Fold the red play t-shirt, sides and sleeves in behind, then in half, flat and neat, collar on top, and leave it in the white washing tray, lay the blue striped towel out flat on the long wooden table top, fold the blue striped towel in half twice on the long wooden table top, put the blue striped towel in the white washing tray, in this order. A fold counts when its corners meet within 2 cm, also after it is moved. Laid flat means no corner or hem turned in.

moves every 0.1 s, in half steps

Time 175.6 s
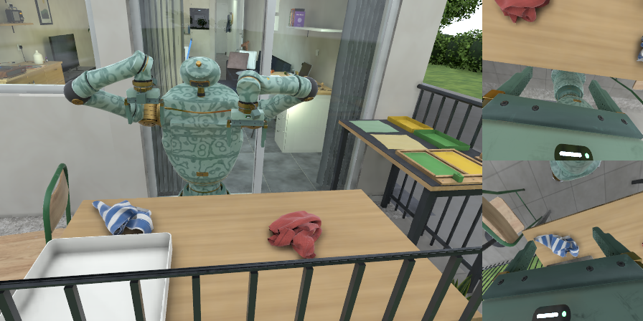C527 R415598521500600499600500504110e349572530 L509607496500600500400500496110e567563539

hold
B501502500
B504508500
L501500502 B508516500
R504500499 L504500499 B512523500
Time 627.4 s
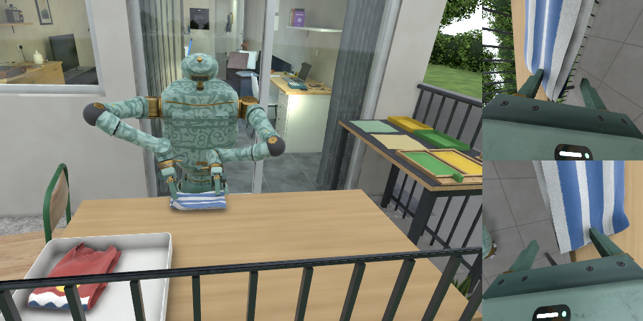C527 R440677516531585458511453412099e360595535 L483680518511553416493585553071e544629549

R498500514 L499498508
R498500511 L499500506
R499500508 L499500506
hold
hold
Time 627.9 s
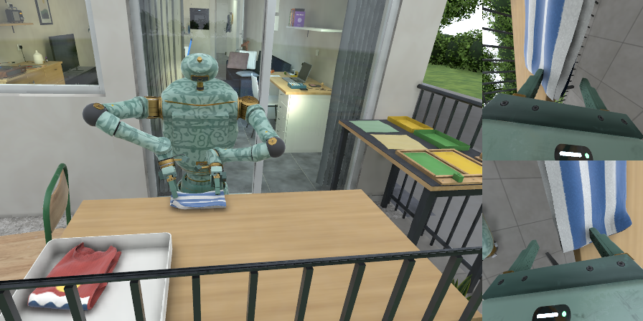C527 R440677519531585458511453412099e360596535 L482680520511553416493585553071e544630550

R501498502
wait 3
R500496500 L500498500
R502494499 L500496500
R500492497 L500494500
R501492494500500500497 L500492500
R503492490497500500500 L500492497
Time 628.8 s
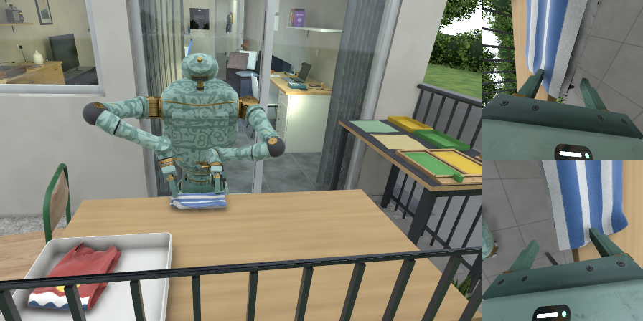C527 R440676518531585459511453412096e360595536 L482679519511553416493585553071e544630549

R507494485496500498496 L501492494
R509496478494500499500 L501492492
R509496476493500500496 L502494489
R509496478492500499500 L502494489
R507496482 L501494492
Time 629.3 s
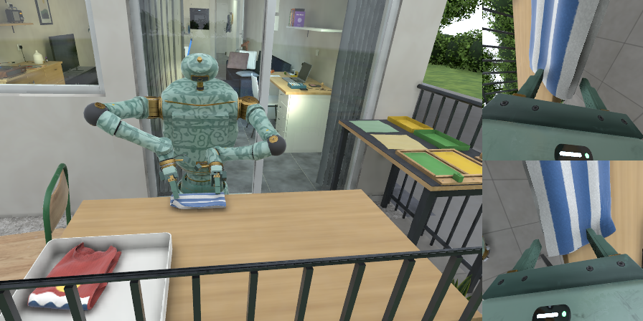C527 R442675513532583455511449415088e362595535 L483678517511553416493585553071e545627549

R503498490497500500500
hold
hold
hold
R500498497500500500497 L500498500500500500497
R502498493500500500495 L500496500e499492496
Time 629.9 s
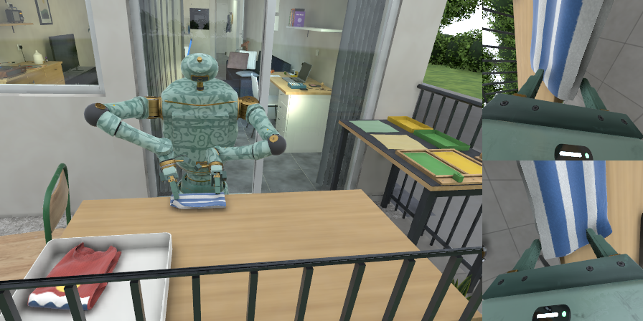C527 R443675511532582453511447416085e362595535 L483677516511553416493585553068e545627549

R503496490e506492498 L501492502
R503496490500500500497 L500492503
R501494492 L500492503
R501494494500500500493 L500490503500500500491
R500494497 L500490503
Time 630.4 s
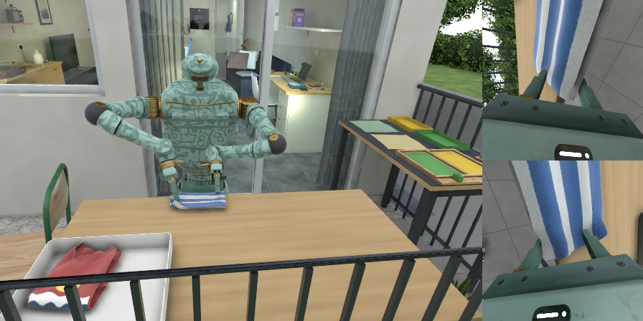C527 R443674508532582453511448416073e363594534 L483676517511553416493585553059e545626548

R500494500500500500494 L500492503500500500493
R498492504 L499492506
R499492506499500498493 L499492506500500500493
R499492506 L500492507
R499492506500500500492 L500492507499500498493
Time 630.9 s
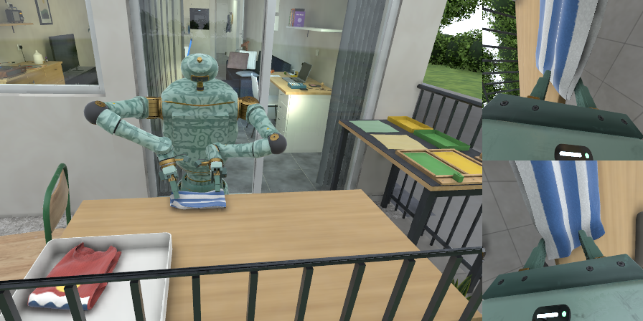C527 R443673509533582453511447416060e362593535 L483674518510553416493585553045e545626548

R499490506 L499492506
R499492506500500500492 L498492504500500500493
R500494507 L499492506
R500494507500500500492 L499494506500500500490
R499494506 L501494504500500500493
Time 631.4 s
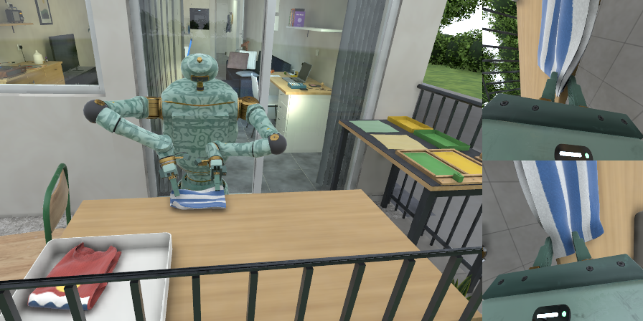C527 R443671510533582453511447416036e362592535 L482672519511553416494585553021e545626549

R499494506 L500494503
hold
R500498503
hold
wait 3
R500496503498500501503 L500498503498500501496
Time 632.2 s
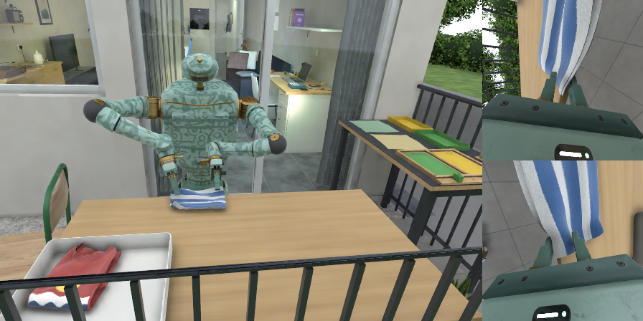C527 R443670511532582453511447416036e361592535 L482671519511553416493585553024e545626549

R500492503500500500505 L500498503498500501492
R501488504500500500500 L500498503500500500500
R501486504500500500503 L500496503500500500496
R502484506
R499486506 L501496502500500500496
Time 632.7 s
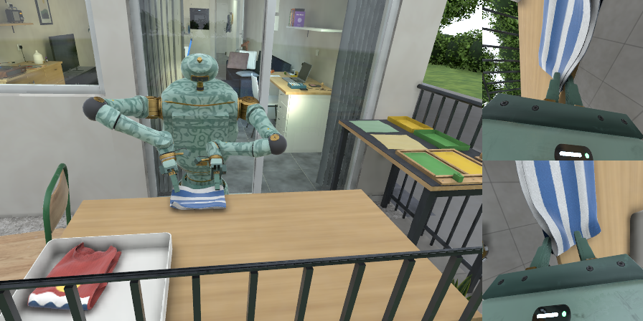C527 R443667512532582453511447416044e361590536 L482671520510553416493585553007e545626549

R499486506
R499486506 L500496503499500498497
R501486504 L500496503
R501488504500502500503 L500496503500500500500
R501488504
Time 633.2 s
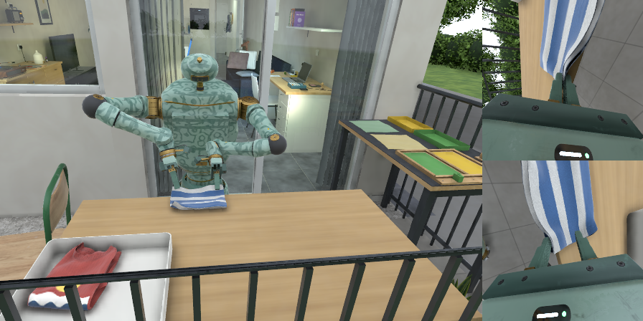C527 R443664513532582453510447416047e360587537 L482670520510553416493585552005e545626549

R501488504
R500488503
R500492503
hold
R501498502
hold
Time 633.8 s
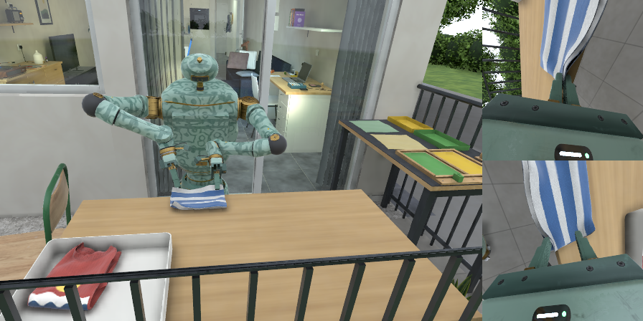C527 R443662514532582453510447416047e360586537 L482670520510553416493585552005e545626549

hold
R497492502e498490504
R492484503e494480509
R490478503e487484512
R488476501500500500504e481486514
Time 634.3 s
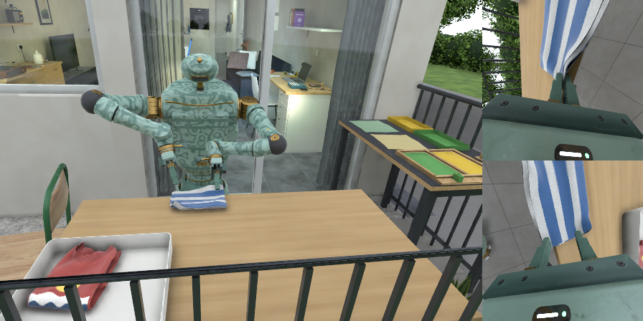C527 R441659514532582453510447416048e359583539 L482670520510553416493585552005e545626549

R479476495
R469478488500500500503
R455480476
R445480469500500500503
R441480464
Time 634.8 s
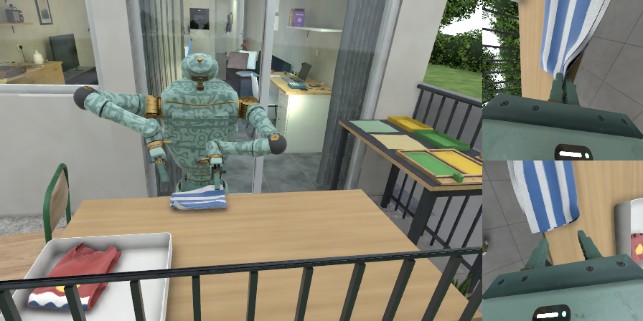C527 R430653509532582453510447416057e348582547 L482670520510553416493585552005e545626549

R442482465500500500503e451520538
R451486471
R463490477
R481492487
R493496498
